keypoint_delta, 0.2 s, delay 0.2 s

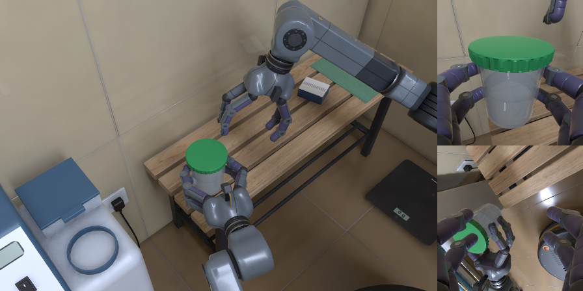R 65 794 710, -32 94 -15, 93 34 13, 110, tips 22 -64 176, 22 64 176, -22 64 176, -22 -64 176. L -36 866 631, -36 14 92, 93 0 36, 77, tips 22 48 175, 22 -48 175, -22 -47 175, -22 48 175. Camera 1528, -1 77 63, 100 1 0

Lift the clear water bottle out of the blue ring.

R463514486528531545531490484t500500500i500500501m500500501r500500501 L528550547517500493538499524t500458487i500560476m500560475r500441476
